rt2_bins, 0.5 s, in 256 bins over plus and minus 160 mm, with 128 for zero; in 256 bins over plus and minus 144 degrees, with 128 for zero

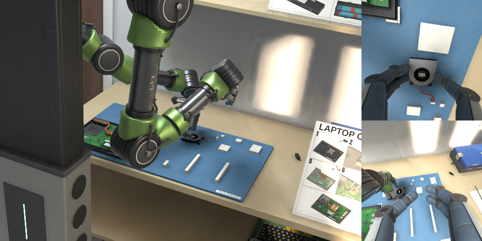R 492 -279 1120, 73 -8 -68, -8 -100 3, 15, tips 0 -17 146, 12 16 146, -12 15 147. L 611 -129 893, -1 0 -100, 100 4 -1, 49, tips 0 34 145, 12 -32 146, -12 -32 147. Base. Camera -997 -737 1854, 82 33 -47, 41 -91 7

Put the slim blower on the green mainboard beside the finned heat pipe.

0 128 128 128 128 128 128 224 128 128 128 128 128 128 128 128 128 128 128 125 128 128 128 157 128 128 128 128 128 128 128 128 128 128 128 128
